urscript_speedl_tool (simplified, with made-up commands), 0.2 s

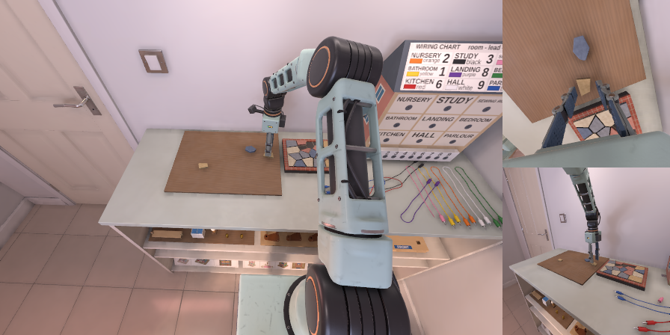R 77 649 629, 0 100 0, 19 0 98, 46. Base. Camera 706, 0 78 62, 100 0 0

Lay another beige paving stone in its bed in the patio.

speedl(in_tool([0.035, -0.007, 0.011, 0.00, 0.00, -0.03]), a=5)
rq_move(169)
set_base([0.000, 0.000, 0.00])
